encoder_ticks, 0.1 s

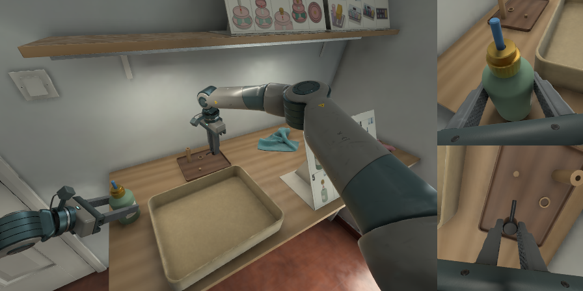R joints 98 17 -111 61 -80 78 109, 776 -159 88, 6 -8 -100, 92 39 2, 25. L joints 71 68 -93 128 -140 28 -142, 580 198 65, 57 -59 -58, -71 -70 0, 71. Torso joints 625. Head -14 36. Camera 141 -20 586, 78 -20 -59, -24 -97 0
3167,2239,786,2745,1141,2938,3291,25,2854,2820,987,3507,461,2366,427,71,625,1889,2457

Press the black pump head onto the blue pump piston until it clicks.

3221,2257,818,2859,1144,2949,3090,17,2854,2820,987,3506,461,2366,426,61,625,1891,2457
